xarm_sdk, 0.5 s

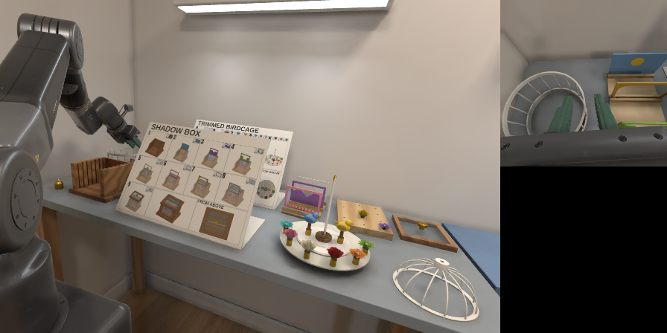R 798 397 932, 73 -1 -68, -1 -100 0, 32. Base. Camera -93 -362 1162, 93 26 -25, 29 -95 9
arm.set_servo_cartesian([798.4, 397.2, 932.0, 180.0, -47.2, -0.5])
arm.set_gripper_position(244)
base.move(0.0, 0.0, 0.0)

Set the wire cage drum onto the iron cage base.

arm.set_servo_cartesian([808.5, 396.3, 901.5, 179.9, -47.1, 0.1])
base.move(0.1, -0.2, 0.0)
